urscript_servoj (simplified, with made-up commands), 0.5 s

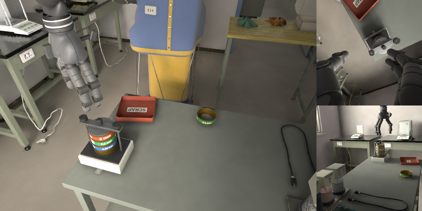R joints 126 14 -124 80 -73 39 96, 871 -60 233, -1 1 -100, 57 82 0, 106, tips 0 -69 177, 15 59 178, -15 59 178. Torso joints 457. Base. Camera 1289 267 580, -75 -19 -63, -24 97 -1
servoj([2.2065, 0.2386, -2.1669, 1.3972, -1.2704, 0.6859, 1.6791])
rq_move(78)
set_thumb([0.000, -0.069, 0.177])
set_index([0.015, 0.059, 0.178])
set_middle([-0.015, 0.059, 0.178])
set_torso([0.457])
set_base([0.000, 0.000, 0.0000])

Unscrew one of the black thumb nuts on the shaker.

servoj([2.1842, 0.2332, -2.1683, 1.3635, -1.2792, 0.6672, 1.7337])
rq_move(140)
set_thumb([0.000, -0.051, 0.177])
set_index([0.015, 0.037, 0.178])
set_middle([-0.015, 0.037, 0.178])
set_base([0.000, 0.000, 0.0001])
